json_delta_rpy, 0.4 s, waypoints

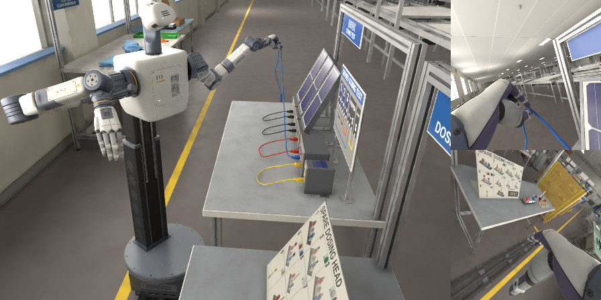R 364 -422 325, 0 0 -100, 91 -42 0, 96, tips 15 -12 123, 21 106 124, 4 106 125, -13 107 122, -28 104 102. L 65 953 404, 34 71 -62, 20 -70 -68, 0, tips 15 -39 124, 16 -56 125, 6 -43 74, -10 -40 66, -21 -39 59. Base. Camera 1333 -987 863, -59 67 -45, 75 66 0

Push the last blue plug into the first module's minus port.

{"right": {"position": {"x": -0.5, "y": -0.1, "z": 0.2}}, "left": {"position": {"x": -0.5, "y": 0.3, "z": 0.1}, "thumb": {"thumb_x": -0.9, "thumb_y": -1.6, "thumb_z": 0.0}, "index": {"index_x": -0.2, "index_y": -0.4, "index_z": 0.3}, "middle": {"middle_x": 0.0, "middle_y": -0.4, "middle_z": -0.3}, "ring": {"ring_x": -0.1, "ring_y": -0.1, "ring_z": -0.4}, "little": {"little_x": 0.5, "little_y": -0.1, "little_z": -0.7}}}
